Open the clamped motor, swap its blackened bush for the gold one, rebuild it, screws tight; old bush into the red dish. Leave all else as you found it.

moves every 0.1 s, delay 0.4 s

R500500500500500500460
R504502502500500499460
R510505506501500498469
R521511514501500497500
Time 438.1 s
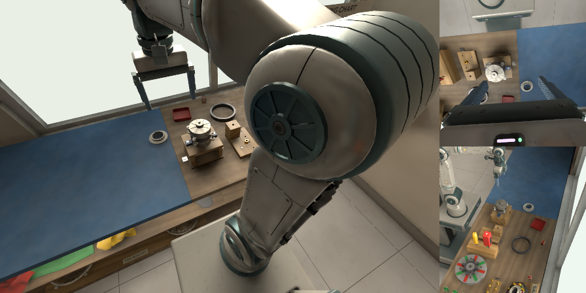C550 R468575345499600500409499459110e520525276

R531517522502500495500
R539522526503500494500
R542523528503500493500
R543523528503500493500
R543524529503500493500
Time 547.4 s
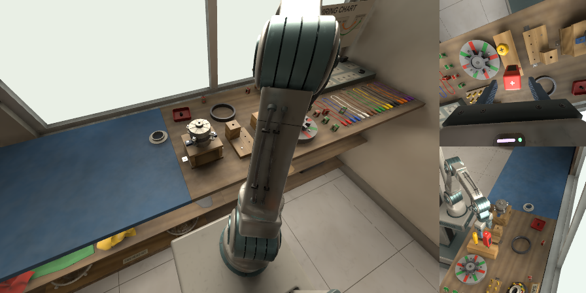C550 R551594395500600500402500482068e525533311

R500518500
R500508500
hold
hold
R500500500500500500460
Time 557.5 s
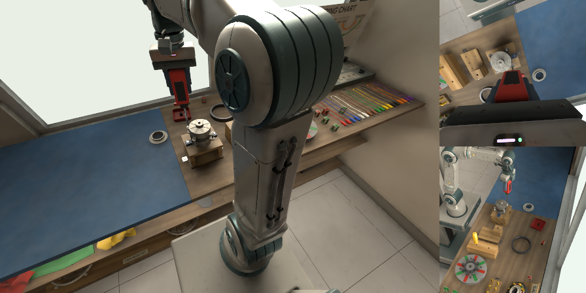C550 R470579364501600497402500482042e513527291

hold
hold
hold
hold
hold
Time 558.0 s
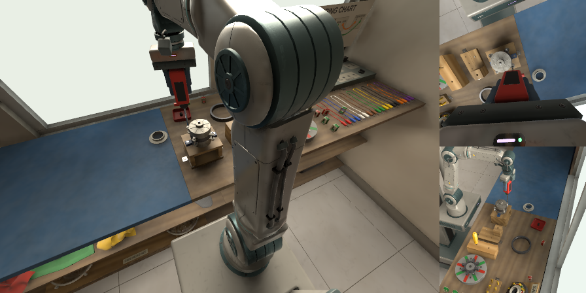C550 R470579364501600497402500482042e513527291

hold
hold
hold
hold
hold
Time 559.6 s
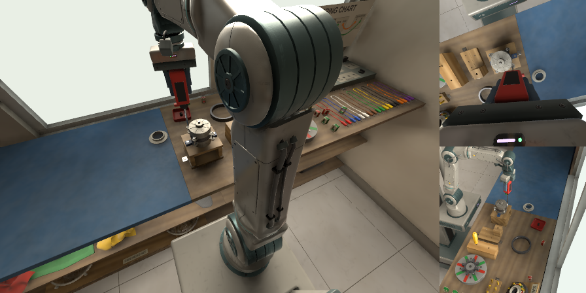C550 R471579364501600496403500477042e513527291

R505474498500509500500
R508477497500509500500
R513484496500506500500
R525490490
R538494485
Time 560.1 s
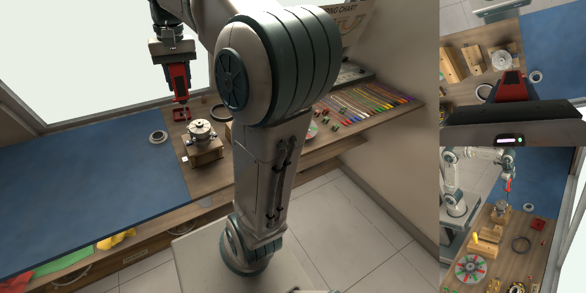C550 R471572363500600496403499475042e513527290

R543500483
R540507485
R528519489
R516527494
R505526498
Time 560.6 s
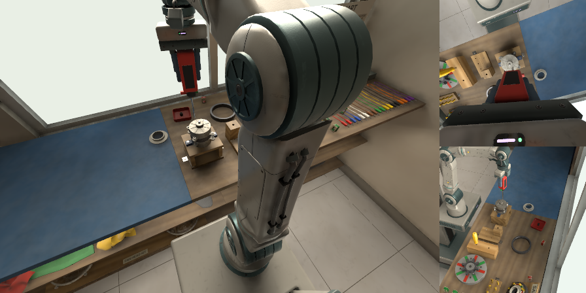C550 R483566359500600497402499482042e518525281

R501520500
R500515500
R500511500
R499509500
hold
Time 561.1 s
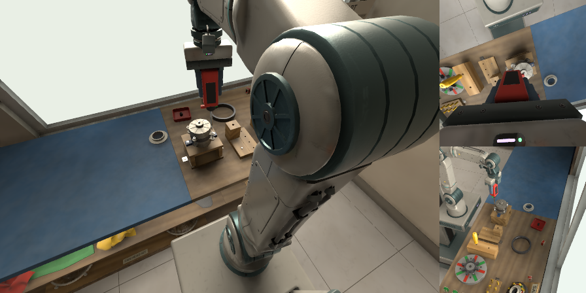C550 R493577355500600496402499482042e520525274

hold
hold
hold
R499508500
hold
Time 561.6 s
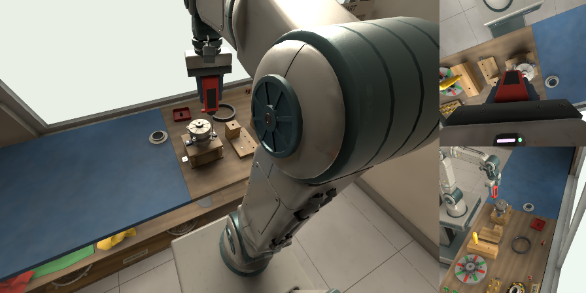C550 R493579355500600497402500482042e520525275

hold
hold
hold
hold
hold
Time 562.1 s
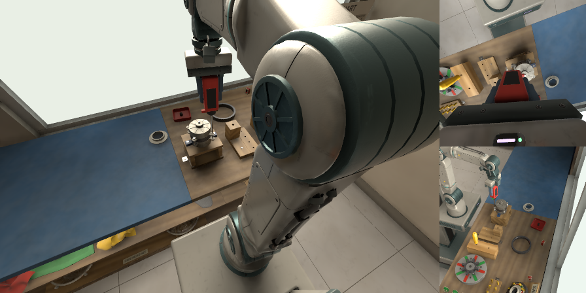C550 R493579355500600497402500482042e520525274

hold
hold
hold
hold
hold
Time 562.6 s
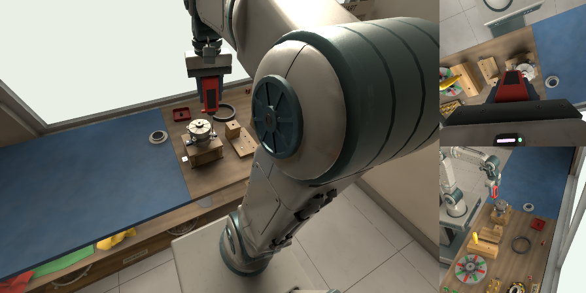C550 R493580355500600497402500482042e520525274

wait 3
R499504500499500500500
R499502500499497500500
R500498500499494500500
R500494500499492500500
R500490500499494500500
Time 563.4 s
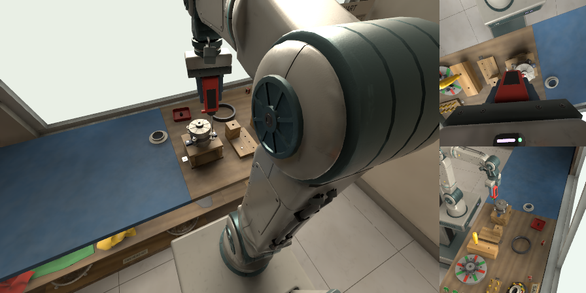C550 R493580355500600497402500480042e520525274

R499489500500499500500
R499486500500505500500
R499484499500509500500
R497486499500508500500
R494491498500505500500
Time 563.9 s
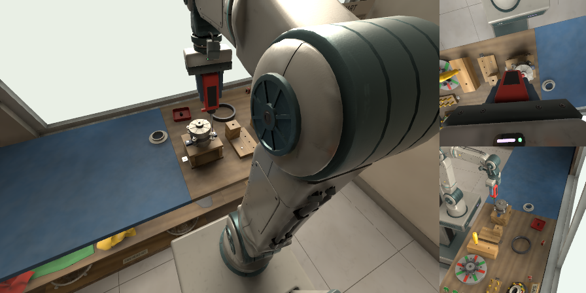C550 R493576355501600496404500472042e520525275

R484494493
R474496488500501500500
R468498486
R469501486
R479509491500500501500
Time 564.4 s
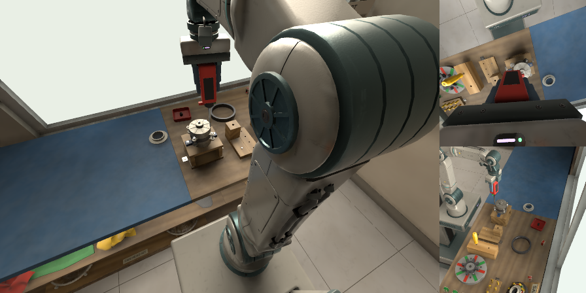C550 R489571353500600496402500482042e520525275

R489516495
R496518498
R499517499
R500514500
R501512500
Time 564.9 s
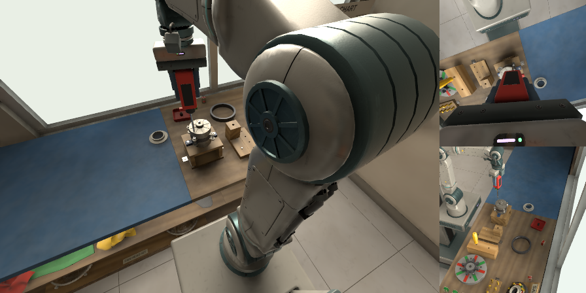C550 R478575348500600496402499482042e519525274

hold
hold
hold
hold
R498512500
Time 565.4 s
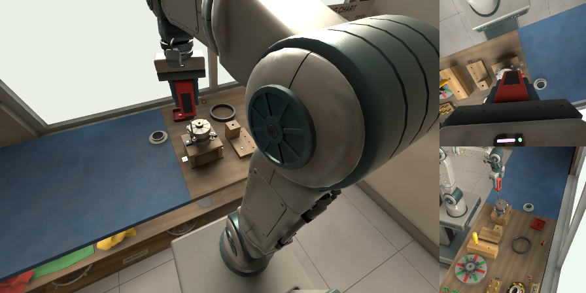C550 R477578348499600498402499482042e519525274

hold
hold
hold
hold
hold
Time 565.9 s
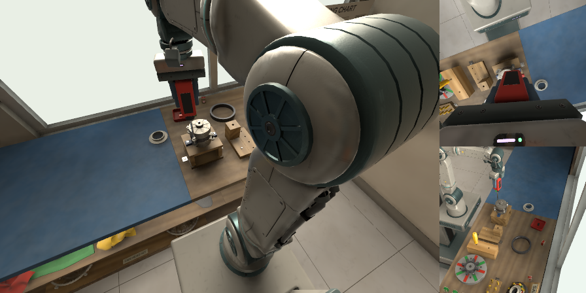C550 R477578348499600497402499482042e519525274

hold
hold
hold
hold
hold
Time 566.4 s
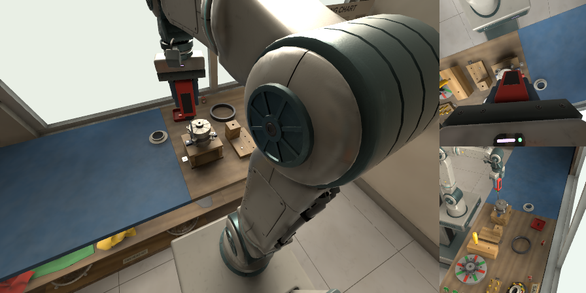C550 R477578348500600498402499482042e519525274

hold
hold
hold
hold
hold
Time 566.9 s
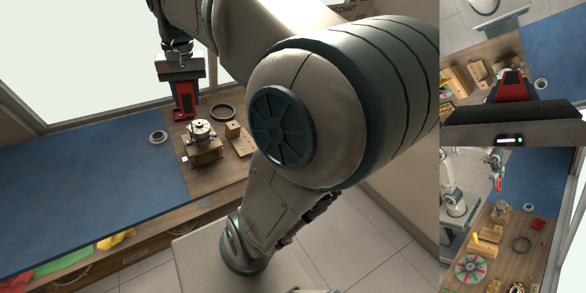C550 R478579348501600498402501482042e519525274

hold
hold
hold
hold
hold
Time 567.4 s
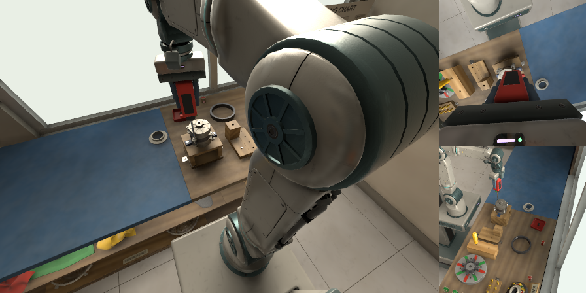C550 R478579348501600496402501482042e519525275

hold
hold
hold
hold
hold
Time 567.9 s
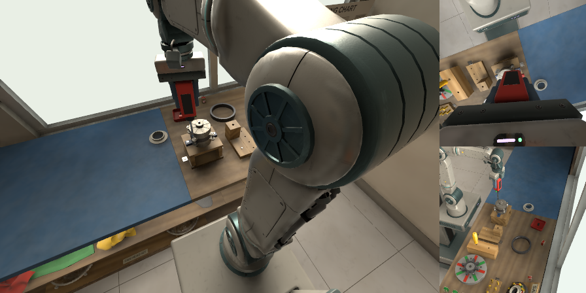C550 R477579348500600496402499482042e519525274

hold
hold
hold
hold
hold
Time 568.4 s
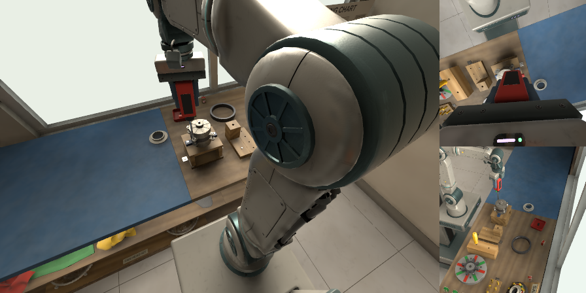C550 R477579348499600497402499482042e519525274

hold
hold
hold
hold
hold
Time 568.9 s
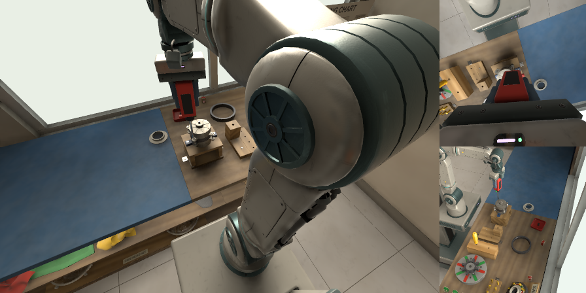C550 R477579348499600496402499482042e519525274

hold
hold
hold
hold
hold
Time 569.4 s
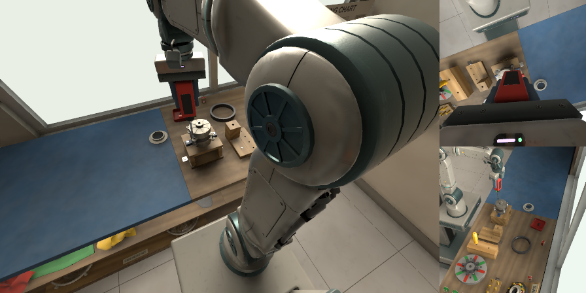C550 R477579348499600496402499482042e519525274

hold
hold
hold
hold
hold
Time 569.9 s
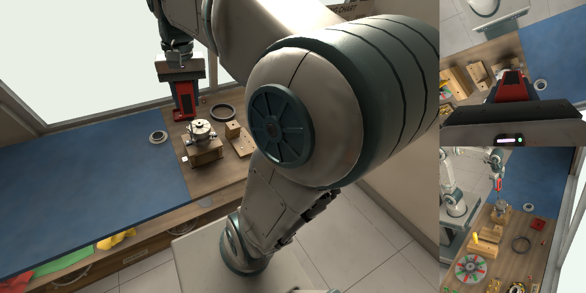C550 R477579348499600496402499482042e519525274

hold
hold
hold
hold
hold
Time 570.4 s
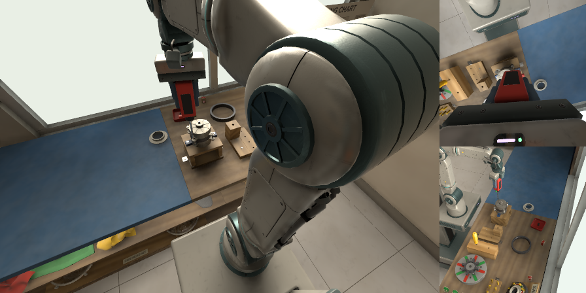C550 R477579348499600496402499482042e519525274

hold
hold
hold
hold
hold
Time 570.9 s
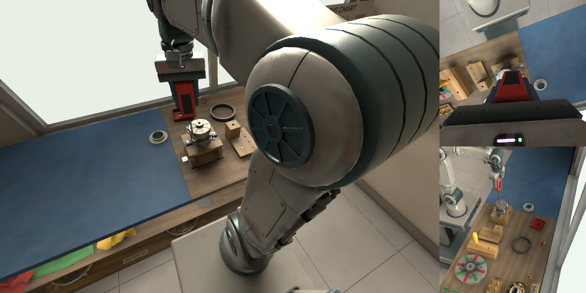C550 R477579348499600496402499482042e519525274

hold
hold
hold
hold
hold
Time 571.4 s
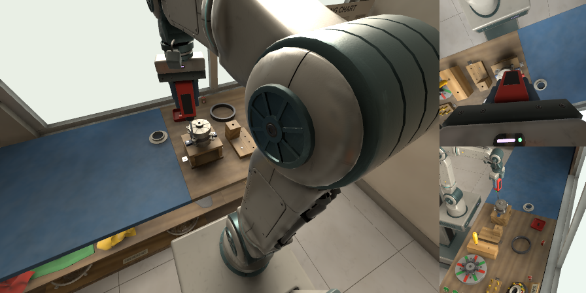C550 R477579348499600496402499482042e519525274

hold
hold
hold
hold
hold
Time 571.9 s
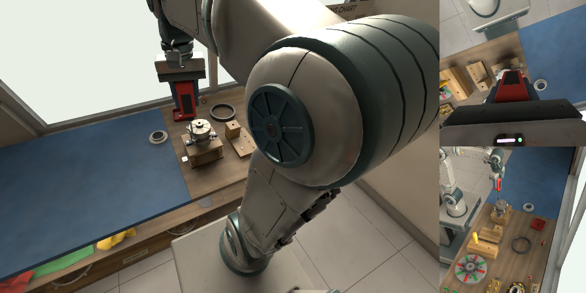C550 R477579348499600496402499482042e519525274

hold
hold
hold
hold
hold
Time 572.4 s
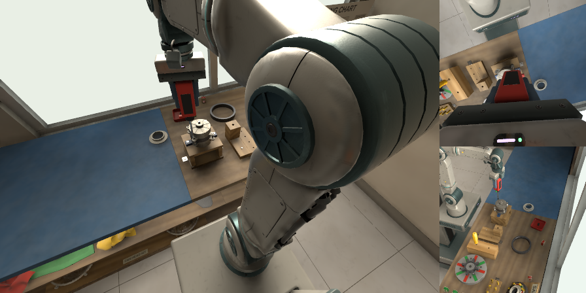C550 R477579348499600496402499482042e519525274

hold
hold
hold
hold
hold
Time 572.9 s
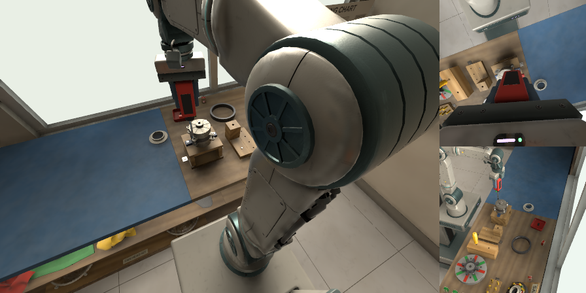C550 R477579348499600496402499482042e519525274

hold
hold
hold
hold
hold
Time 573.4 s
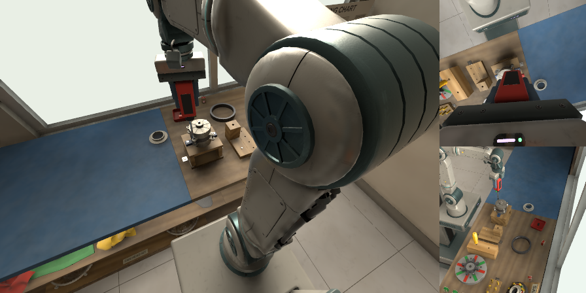C550 R477579348499600496402499482042e519525274

hold
hold
hold
hold
hold
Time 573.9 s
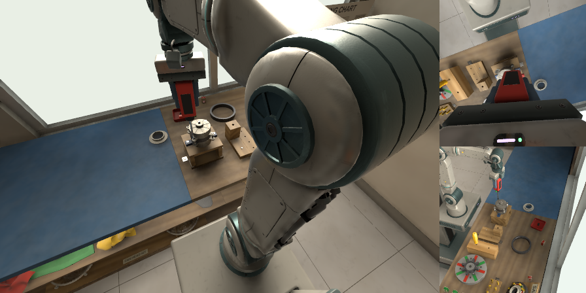C550 R477579348499600496402499482042e519525274

hold
hold
hold
R500504501
R500499501
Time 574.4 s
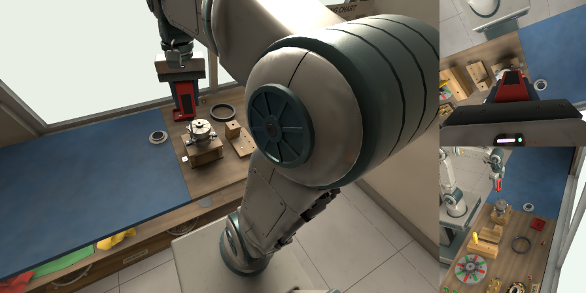C550 R477579348499600496402499482042e519525274

R500495501
R501492500
R501493500
hold
hold
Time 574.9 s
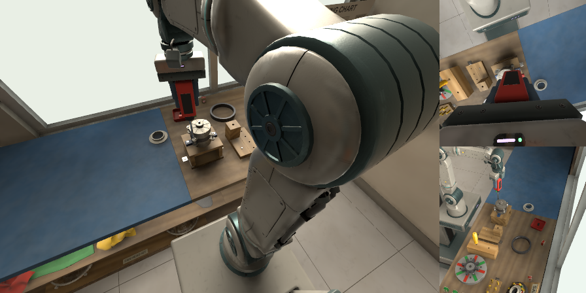C550 R477578348500600496402499482042e519525274

hold
R500500501501500499500
R501502501
R501506501
R501509500
R501510500
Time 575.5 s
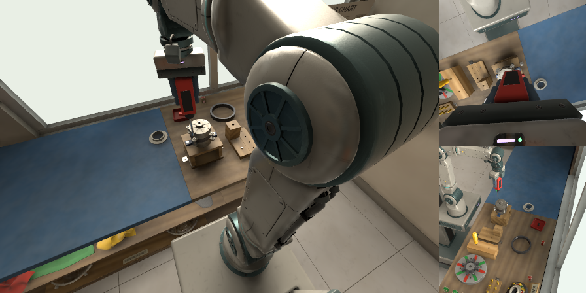C550 R478577348500600496402499482042e519525274

R500508500
R500508501
hold
hold
R500508501
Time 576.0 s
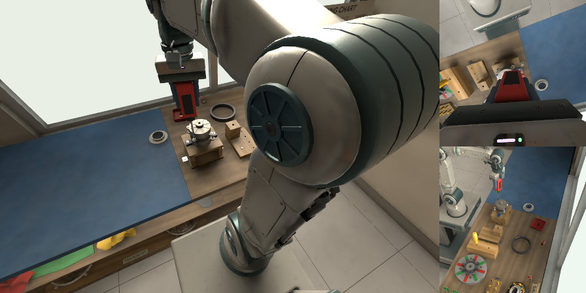C550 R478580348500600497402500482042e519525274

hold
hold
hold
hold
hold
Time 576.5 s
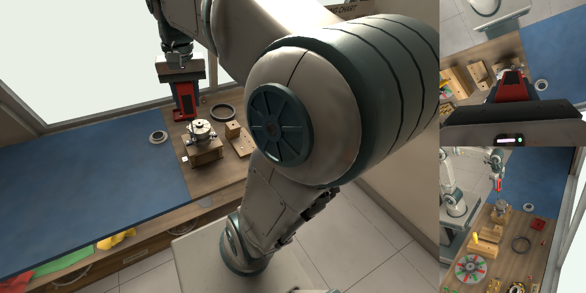C550 R478580348501600497402500482042e519525274

hold
hold
hold
R500504501501499500500
R500502501501497500500
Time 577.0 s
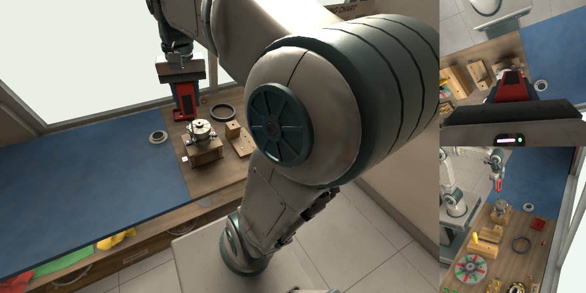C550 R478580348500600497402500480042e519525274

R500498501501494500500
R500494501501492500500
R500491501501493500500
R500489501
R501482502500504500500
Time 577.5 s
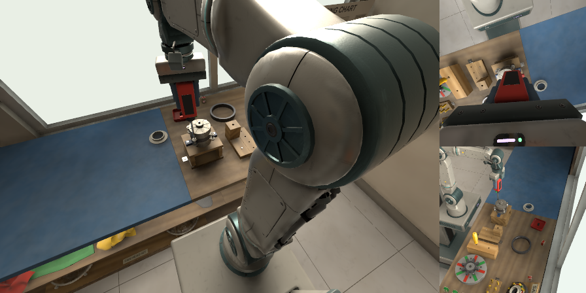C550 R478580348501600497403500478042e519525274

R502475503500509500500
R502476505500509500500
R503483509500507500500
R508489521
R513492531
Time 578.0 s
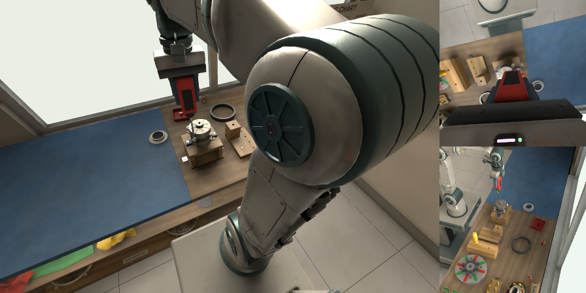C550 R478574349501600498403500474042e519525275

R515497540
R516504541
R513514533
R509522521
R503521509
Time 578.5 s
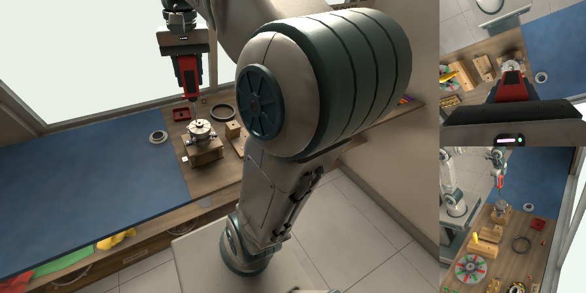C550 R482566358500600497402500482042e516526284

R501516502
hold
R500502499
R500499500
hold
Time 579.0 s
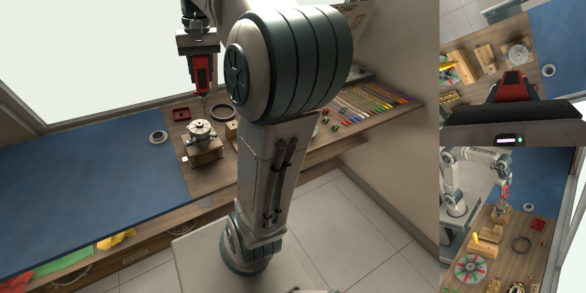C550 R487575371500600497402500482042e515527291

hold
hold
R500501500499500500500
R500504500
R500508500
R500510499
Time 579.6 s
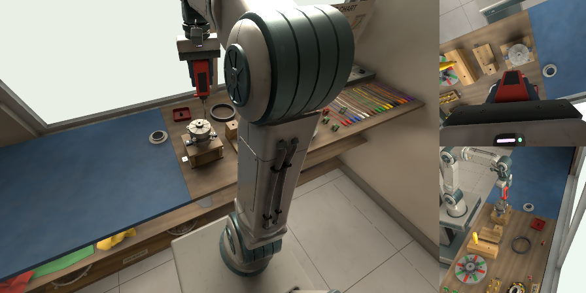C550 R487576371500600497402500482042e515527291

R500510499
R500512500
R499513501499500499500
hold
hold
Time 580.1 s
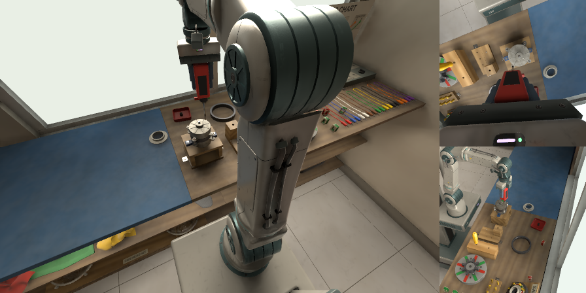C550 R486578371500600497402500482042e515527291

hold
hold
hold
hold
hold
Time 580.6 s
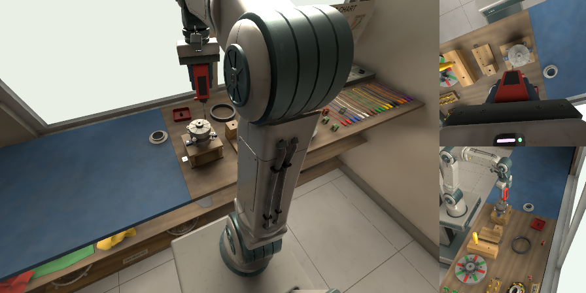C550 R486579371501600497402500482042e515527291

hold
hold
hold
hold
hold
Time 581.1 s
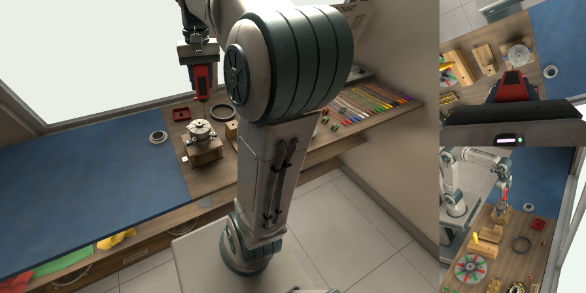C550 R486579371501600497402500482042e515527291

hold
hold
hold
hold
hold
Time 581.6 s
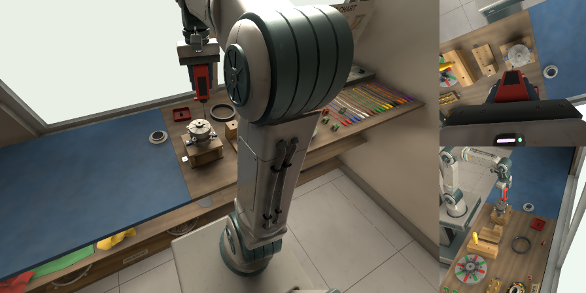C550 R486579371501600497402500482042e515527291

hold
hold
hold
hold
hold
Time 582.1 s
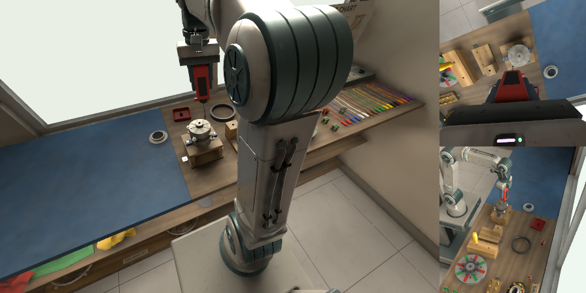C550 R486579371501600497402500482042e515527291

hold
hold
hold
hold
hold
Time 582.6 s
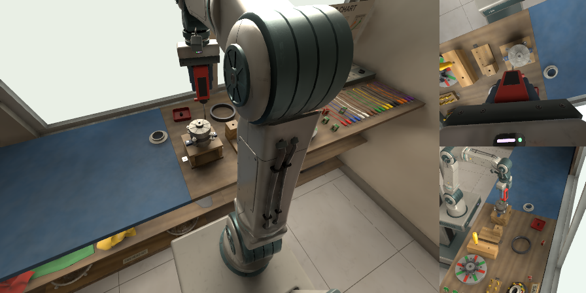C550 R486580371501600497402500481042e515527291

hold
hold
hold
R500505500499500500500
R500502501499497500500
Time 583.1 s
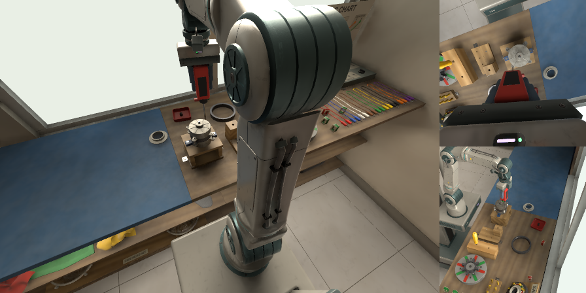C550 R486580371501600497402500480042e515527291

R501499501499494500500
R501495500500492500500
R501492499500493500500
R501490500500495500500
R505488503500497500500
R513487506
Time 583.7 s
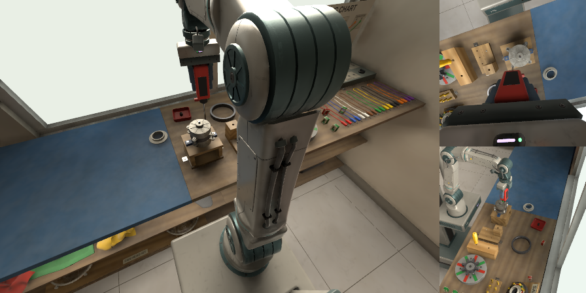C550 R486579371501600496403500475042e515527291

R527494511500499500500
R540505516500498500500
R548512519500498500500
R550513519500498500500
R550514519500498500500
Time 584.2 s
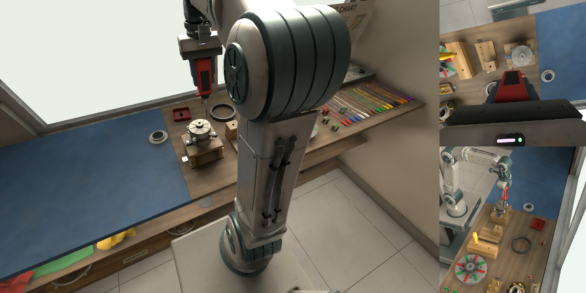C550 R492574373501600496405500468042e515527293

R550514520500498499500
R551513520500498499500
R550513519500498500500
R550513519501498500500
R550513519501498500500
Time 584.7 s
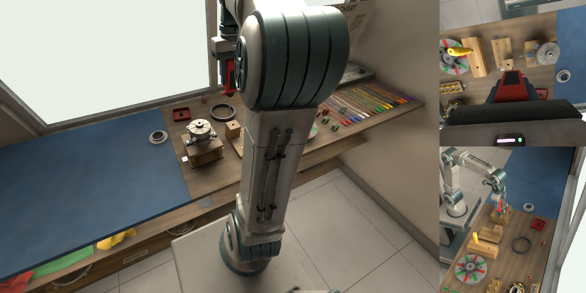C550 R515581382501600496406500465042e518528298

R545512518500498500500
R539511515
R527507510500499499500
R517504506
R508501503
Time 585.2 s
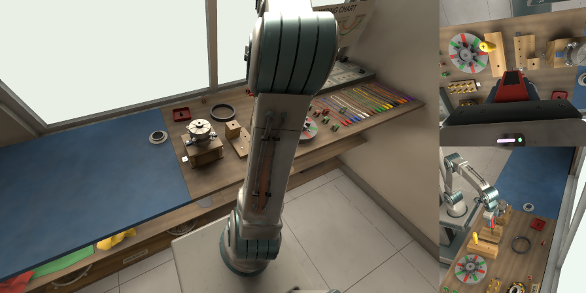C550 R541588392501600497408500461042e524532310

hold
hold
hold
hold
hold
